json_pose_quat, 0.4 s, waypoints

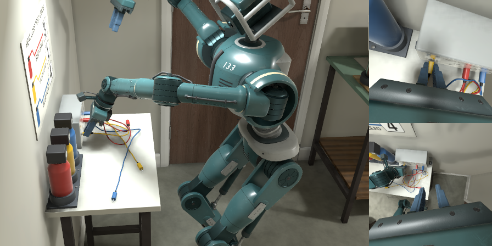R 430 -340 361, 38 7 -92, 17 -98 0, 27. L 575 -119 55, 47 -8 -88, -14 -99 1, 12. Base. Camera 646 1279 966, -25 -81 -53, -96 28 3
{"right": {"position": [0.430, -0.340, 0.361], "rotation": [0.016, -0.976, -0.086, -0.197], "gripper": 0.027}, "left": {"position": [0.575, -0.119, 0.055], "rotation": [0.021, 0.966, -0.068, 0.247], "gripper": 0.012}, "base": [0.000, 0.000, 0.000]}

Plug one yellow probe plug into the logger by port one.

{"right": {"position": [0.431, -0.341, 0.360], "rotation": [0.017, -0.977, -0.086, -0.196]}, "left": {"position": [0.588, -0.120, 0.056], "rotation": [0.024, 0.964, -0.068, 0.257], "gripper": 0.000}}
